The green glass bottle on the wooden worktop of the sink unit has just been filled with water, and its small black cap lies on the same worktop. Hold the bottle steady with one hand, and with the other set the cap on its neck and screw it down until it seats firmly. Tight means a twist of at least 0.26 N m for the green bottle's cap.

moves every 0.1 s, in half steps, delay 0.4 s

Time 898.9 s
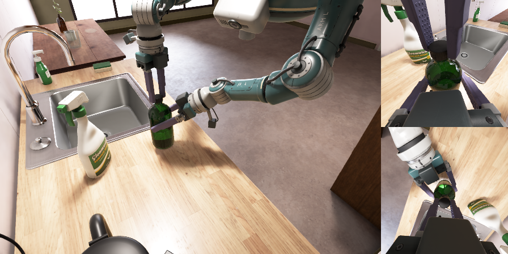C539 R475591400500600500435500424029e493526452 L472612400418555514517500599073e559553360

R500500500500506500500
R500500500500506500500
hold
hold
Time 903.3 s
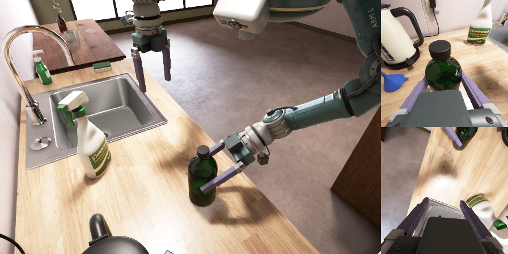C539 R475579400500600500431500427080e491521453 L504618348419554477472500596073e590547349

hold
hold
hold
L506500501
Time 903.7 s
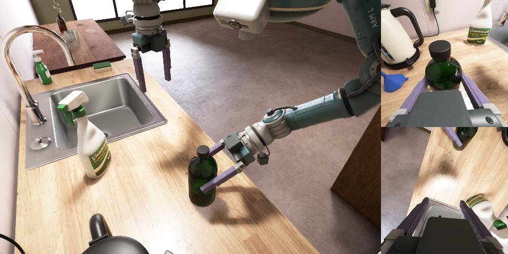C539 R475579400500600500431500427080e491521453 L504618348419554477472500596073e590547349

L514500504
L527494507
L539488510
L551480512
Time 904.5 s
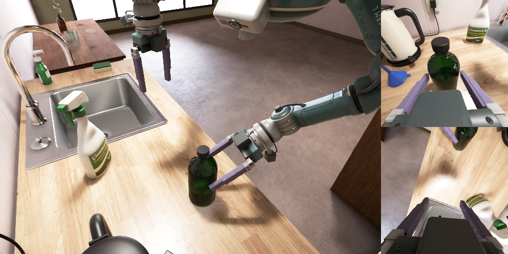C539 R475579400500600500431500427080e491521453 L510616350419554477472500596080e594545348

L541482511
L521490506
L508496503
hold
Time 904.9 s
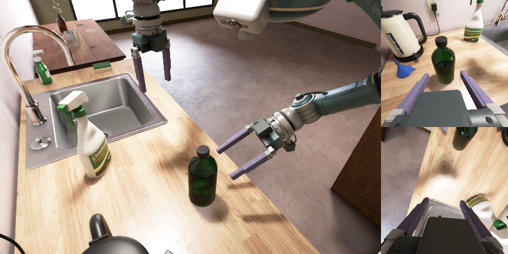C539 R475579400501600500431500427080e491521453 L523610354419555477472500596080e601538346

hold
hold
hold
hold
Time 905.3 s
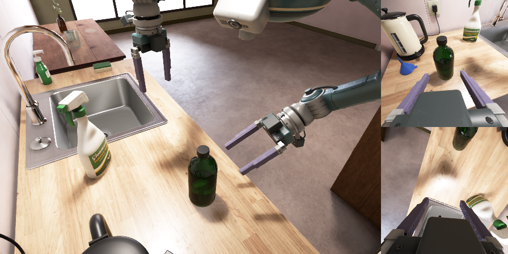C539 R475579400500600500431500427080e491521453 L527609355419554477472500596080e604535345

hold
hold
hold
hold
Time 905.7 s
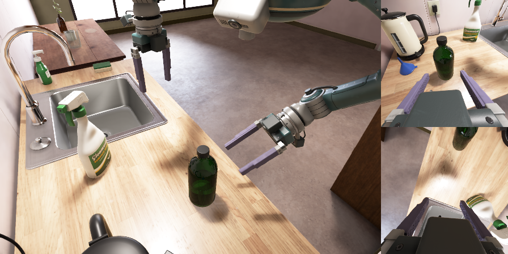C539 R475579400500600500431500427080e491521453 L527609355419554477472500596080e604535345

hold
hold
hold
hold
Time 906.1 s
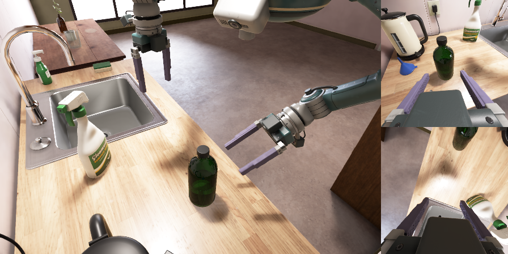C539 R475579400500600500431500427080e491521453 L527609355419554477472500596080e604535345

done
